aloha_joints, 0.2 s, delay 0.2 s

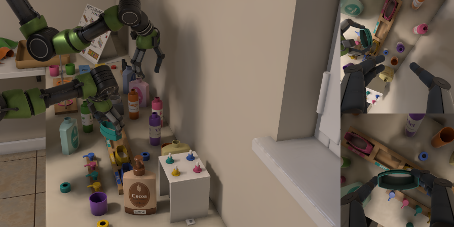R joints -15 -8 104 42 -92 66, 423 -38 124, 28 17 -94, 57 -82 2, 74, tips 0 -48 145, 12 37 146, -12 50 146. L joints -30 23 97 -32 -93 -135, 575 1 300, 0 1 -100, 91 41 0, 53, tips 0 36 145, 12 -34 147, -12 -35 147. Torso joints 837. Base. Camera 281 -1305 812, 25 86 -45, 96 -27 0
[-0.528, 0.397, 1.694, -0.557, -1.632, -2.360, 0.42, 0.000, 0.036, 0.145, 0.012, -0.034, 0.147, -0.012, -0.035, 0.147, -0.270, -0.142, 1.809, 0.740, -1.611, 1.156, 0.58, 0.000, -0.048, 0.145, 0.012, 0.037, 0.146, -0.012, 0.050, 0.146, 0.837, 0.000, 0.000, 0.000]

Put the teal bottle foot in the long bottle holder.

[-0.528, 0.398, 1.692, -0.557, -1.631, -2.360, 0.43, 0.000, 0.036, 0.145, 0.012, -0.035, 0.147, -0.012, -0.034, 0.146, -0.533, -0.101, 1.678, 0.522, -0.998, 1.807, 0.47, 0.000, -0.036, 0.145, 0.012, 0.033, 0.146, -0.012, 0.034, 0.146, 0.837, 0.000, 0.000, 0.000]
